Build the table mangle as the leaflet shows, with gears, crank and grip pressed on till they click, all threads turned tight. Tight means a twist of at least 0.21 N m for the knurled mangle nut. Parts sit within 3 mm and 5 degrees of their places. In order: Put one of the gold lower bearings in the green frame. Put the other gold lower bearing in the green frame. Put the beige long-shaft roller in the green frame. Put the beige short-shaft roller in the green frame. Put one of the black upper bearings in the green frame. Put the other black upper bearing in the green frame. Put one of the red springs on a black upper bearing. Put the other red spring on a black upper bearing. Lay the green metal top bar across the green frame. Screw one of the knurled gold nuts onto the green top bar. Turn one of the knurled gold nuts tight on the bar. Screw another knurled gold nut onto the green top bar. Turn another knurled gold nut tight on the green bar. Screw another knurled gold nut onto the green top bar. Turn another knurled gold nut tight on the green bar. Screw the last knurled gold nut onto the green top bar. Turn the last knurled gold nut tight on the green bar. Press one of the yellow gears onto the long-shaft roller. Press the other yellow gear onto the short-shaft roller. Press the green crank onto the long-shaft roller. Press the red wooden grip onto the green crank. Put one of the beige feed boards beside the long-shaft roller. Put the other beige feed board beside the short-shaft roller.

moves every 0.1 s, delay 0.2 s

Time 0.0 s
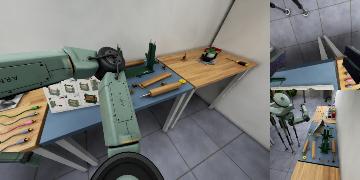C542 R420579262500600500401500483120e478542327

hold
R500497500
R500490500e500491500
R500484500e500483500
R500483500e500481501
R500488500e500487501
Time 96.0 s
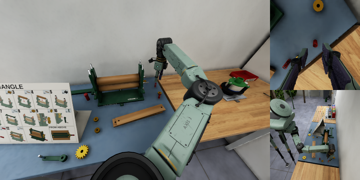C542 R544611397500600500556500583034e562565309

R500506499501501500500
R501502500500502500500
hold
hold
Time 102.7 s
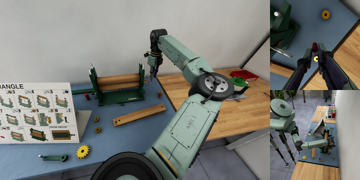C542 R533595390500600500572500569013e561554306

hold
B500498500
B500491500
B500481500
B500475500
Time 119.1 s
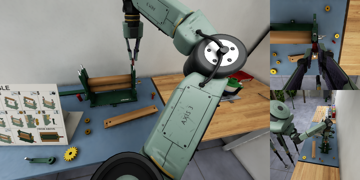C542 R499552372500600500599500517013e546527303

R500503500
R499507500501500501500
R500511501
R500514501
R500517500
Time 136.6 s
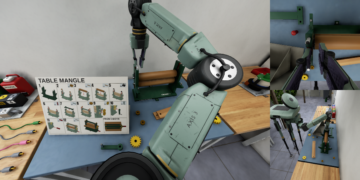C542 R507562374500600502599499517017e553537305

R489482504501508500500
R485486507501512500500
R480490510502516500500
R477494511502518500500
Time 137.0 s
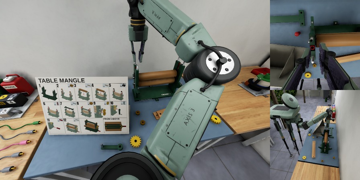C542 R503554376500600502600499508026e547532307

R476497511502518500500
R476499512502519500500
R477504512502519500500
R480509511502518500500
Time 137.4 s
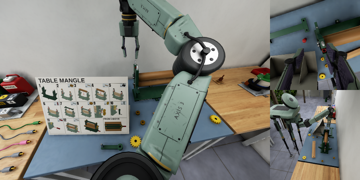C542 R493552381502600505598499480057e538529311

R483514510502519500500
R486518509502519500500
R487521508502519500500
R488523508502519500500
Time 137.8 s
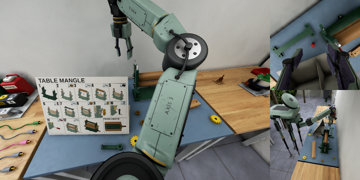C542 R485557385503600506588500453057e532530314

R489524508501518500500e497516512
R489524507501518500500e497520514
R488525507501519500500
R487523506500519500500
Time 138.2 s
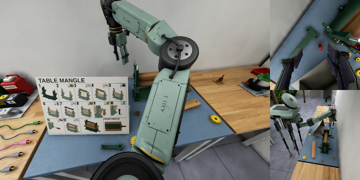C542 R480567389506600507571501430057e531535319

R487522506500519499500
R486522506500518499500
R485522505501518499500
R485521505501518499500
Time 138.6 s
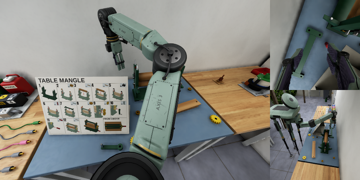C542 R474577392509599505548500412057e526538323

R486518504500516498500
R488515504500514499500
R492511503501509499500
R496507501501505500500
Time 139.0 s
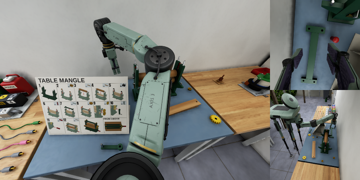C542 R468586394512599503524500403057e519541326

R498503500500503500500
hold
hold
hold
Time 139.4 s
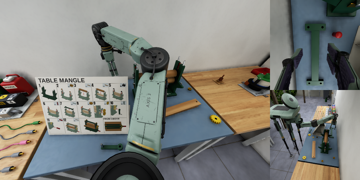C542 R466588394513599502516500401057e518542327

R492508499500498500500
R484518497500497500500
R474529495
R468537493500499500500
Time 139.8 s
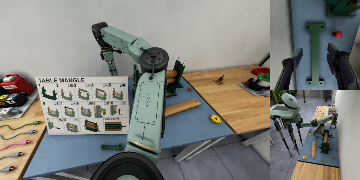C542 R464591394513599502518500402057e517544328

R467541493
R470541494
R483541496
R495538499
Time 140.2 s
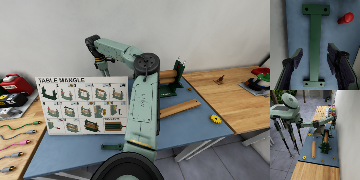C542 R450607391513599502520500402057e511551332

R501528500
R502516500500500501460
R502508500500501500460
R501502501501502500460
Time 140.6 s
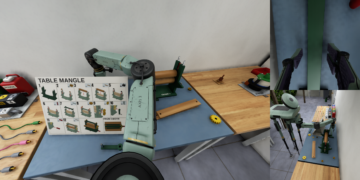C542 R447621391513599502520500402057e511557334

R500500500500501500460
R500499500500500500460
R500499500500500500464
hold
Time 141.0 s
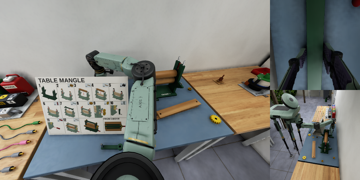C542 R448623391513599502518500402036e511557334

hold
hold
Re499495499
Re495483496
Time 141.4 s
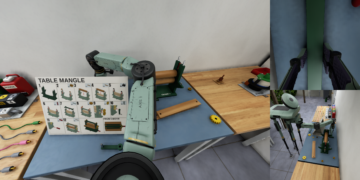C542 R448623391513599502518500402036e511557334

Re491473493
Re488472492
R499500500e486473491
Re485475490
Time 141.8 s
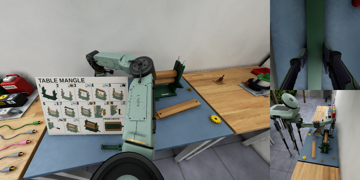C542 R448623391512599502518500402036e508548331

Re483476490
R500500500e483478490
Re483481490
hold
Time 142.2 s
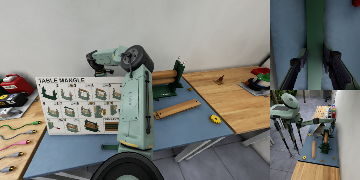C542 R448623391512599502518500402036e501537327

hold
hold
R500497500
R500493500501501499500e501500500
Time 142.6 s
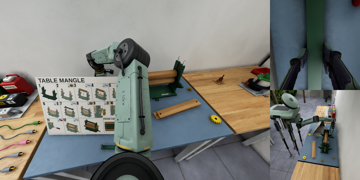C542 R448623391512599502518500402036e499535326

R500484500e506500500
R501476500501500501500e511498499
R504463501503500503500e520494496
R509453502505500504500e528492493
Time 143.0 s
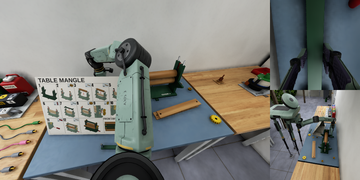C542 R448617391513599503517501402036e501534326

R511448502506500504500e529493492
R512445502506500504500e529494492
R512445503505500505500e525495492
R512446503505500505500e520498494
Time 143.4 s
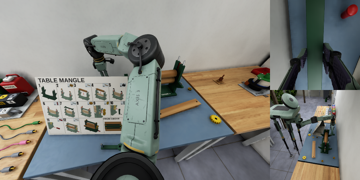C542 R452595392507599512517511402036e514531322

R512446503505500503500e516503497
R512445502504500503500e512506500
R512446502503500503500e506507502
R513446502503500502500e499504503
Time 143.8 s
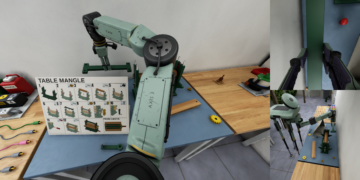C542 R458572393500598519516519403036e522532320

R515448502502501501500e493495498
R518452501502501501500
R528464499
R541475496500500500500
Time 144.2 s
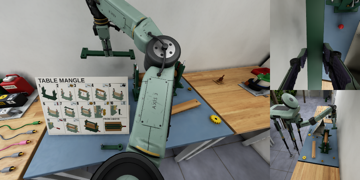C542 R465550394498598522515522404036e520530320

R548486494499500499500
R552492491498500498500
R553496487497500497500
R552499483496500497500
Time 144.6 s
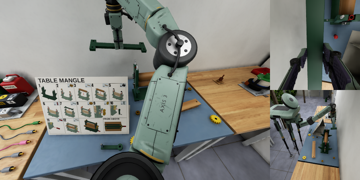C542 R485542391499598521516521404036e531527313

R551502482496500497500
R552505483495501496500
R551509487494501496500
R551513491494500495500
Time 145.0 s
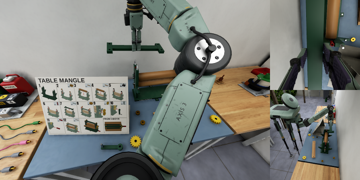C542 R509544383504599515516514402036e544528305

R550516494494500495500
R548517494493501495500
R535513495495501496500
R523507497497500497500
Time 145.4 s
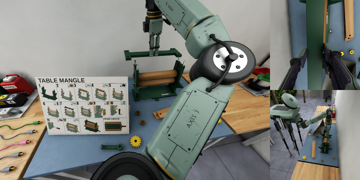C542 R531551380511599505517504402036e552531301

R511502499
hold
hold
R499498499
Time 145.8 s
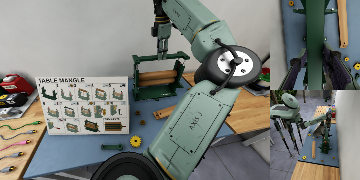C542 R537553379513599503517500401036e554532300

hold
R500500500
R500503500
R501505500
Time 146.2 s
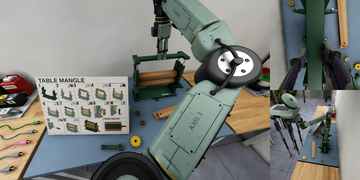C542 R537554379513599503517501401036e554532300

R501506500
R500507500
R499508500
R500510500
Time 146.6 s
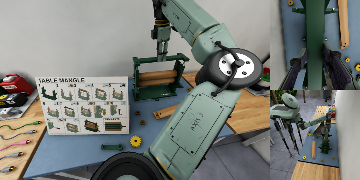C542 R537557379513599503517500401036e556534299

R500513500
R500511500
R500508499500500501500
R500503499
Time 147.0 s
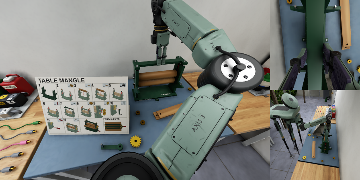C542 R537563379513599503517500401036e558536299

hold
hold
R500501500500500499514
hold
hold
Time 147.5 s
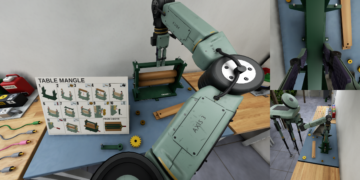C542 R537564379512599502517500401036e558537299

R500500500500500500500
hold
hold
hold
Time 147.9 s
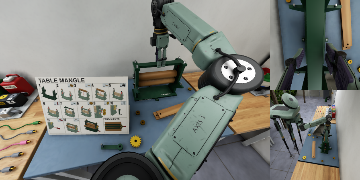C542 R537564379513599502517500401050e558537299

hold
R500498500
R500495500
R500491500
R499487499
R496484495502499500500
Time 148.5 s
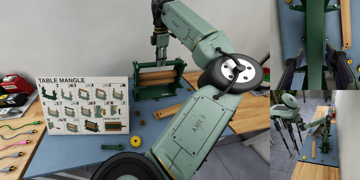C542 R537562379513599502517500401050e557536299

R491484488504497500496
R484489477506495500500
R476494468508493501500e522505476
R472500462507491501500e524511476
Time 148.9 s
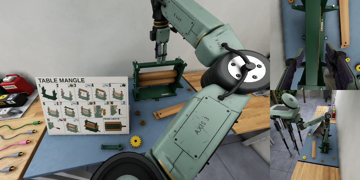C542 R533556374513599509521506402046e560533294

R471508459506490501500e522511476
R474518459502490501500e519513480
R478528461498490502500
R483537466494490503500
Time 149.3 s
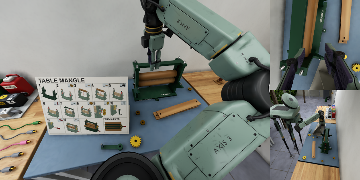C542 R521559357510598520535515407046e569537283

R486542470491490504500
R489544473489490504500e511520496
R492540478488491504500e508516498
R494529484490494503500e505513501
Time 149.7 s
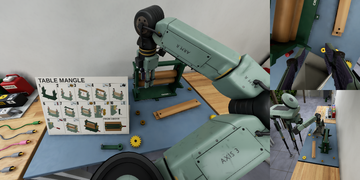C542 R514576343504599510548507413046e575546280

R496517491494497502500e503510502
R498508495497498501500
hold
hold
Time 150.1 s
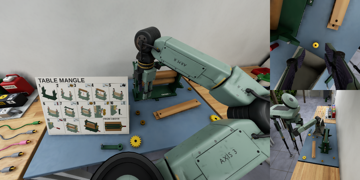C542 R512585338500600500554500416046e577551280

hold
R500512501e500493493
R500526500e502494490
R501539500
R501548500
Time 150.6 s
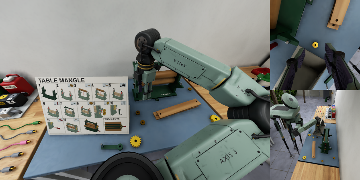C542 R512589338500600500554500416046e577549278

R500543500
R500531500
R500515500
hold
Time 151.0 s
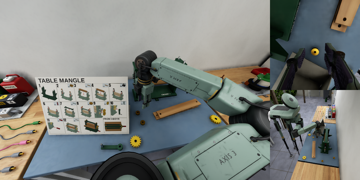C542 R513608338500600500554500416046e580556278

R500500500
hold
R499501500
R497507498500499500500
R493514495
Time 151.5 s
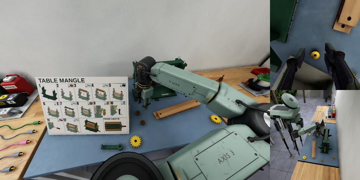C542 R512610338500600500554500416046e580557278

R488522492500499500500
R485528490
R489523492
R494513496500500500473
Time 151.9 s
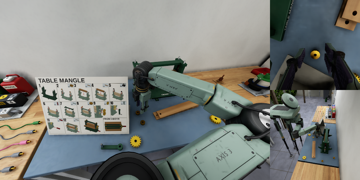C542 R509618335500600500555500416046e580560280

R497505498500501500500
R499501500500502500500
hold
hold
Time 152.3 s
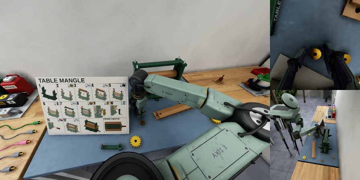C542 R506623334500600500554500416037e579561281

R500500500
hold
hold
R500500500500500500490
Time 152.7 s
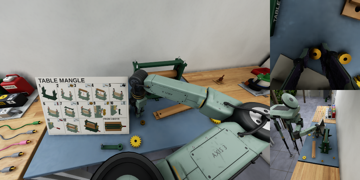C542 R506623334500600500553500415025e579561281

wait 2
R502496501e501502499
R505491503
R508485505
R510478506
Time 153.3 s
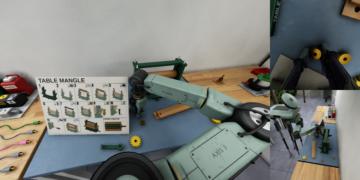C542 R507622334500600500553500415025e580561281

R509472506500498501500
R508467505500494503500
R504462501500489505500
R500456499500485506500
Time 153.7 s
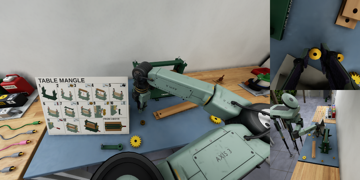C542 R511611337499600500556501417025e580558278

R499451498501483506500e500498499
R499450498501483505500e497486497
R499450498501482504500e494475495
R499451500502482503500e492479501
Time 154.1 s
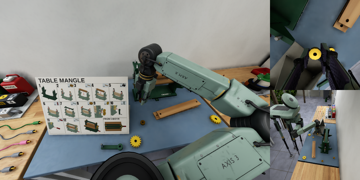C542 R511591336490599500573508432025e580554276

R498457509502481501500
R495466519502481499500
R491472530502482497500
R488474537502484495500
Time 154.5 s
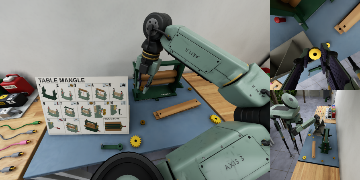C542 R510571339487599500589511455025e575546281

R488473541502488493500
R489474540502492492500
R492480532502496494500
R495488521501499496500
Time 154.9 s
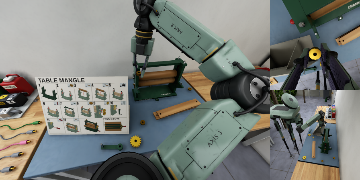C542 R506559354495600499597505476025e561537297

R498494511501500497500
hold
hold
hold
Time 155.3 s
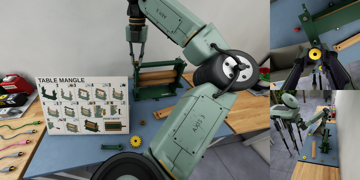C542 R504554362500600500598500478025e555534301

R501500503
R502501507
R502502509500500501500
R502504510
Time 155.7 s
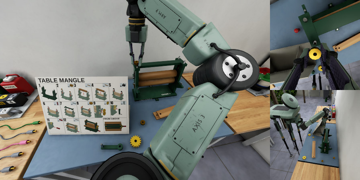C542 R504554363500600500598500478025e555534301

R502504507
R501505503
R500505500
R500505500
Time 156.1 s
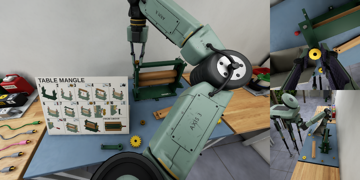C542 R505556367500600500598500478025e554535303

R500504500
R500503500
R500502500
hold
